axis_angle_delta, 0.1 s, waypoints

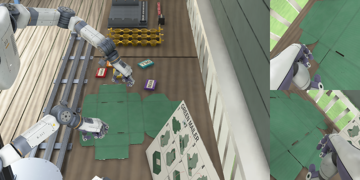R 469 -191 51, 14 4 -99, 95 27 14, 28, tips 17 17 106, 16 77 107, 6 44 75, -10 40 66, -22 39 60. L 589 185 56, -10 6 -99, -92 38 11, 28, tips 16 -17 106, 16 -77 108, 6 -43 74, -10 -40 66, -21 -39 59. Base. Camera 594 -1327 1135, 3 80 -59, 100 -5 -1

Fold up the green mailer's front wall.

right position: -4.3 8.6 1.0; rotation: -0.06 0.05 1.00 8.3; gripper: 2.7; thumb: -0.1 -0.1 0.0; index: -0.1 0.0 0.0; middle: 0.0 0.0 0.0; ring: 0.0 0.0 0.0; little: 0.1 0.0 -0.1
left position: -1.3 -7.9 0.2; rotation: 0.03 -0.22 -0.98 36.9; gripper: 2.8; thumb: 0.0 0.0 0.0; index: 0.0 0.0 0.0; middle: 0.0 0.0 0.0; ring: 0.0 0.0 0.0; little: 0.0 0.0 0.0
base: 0.0 0.0 0.0
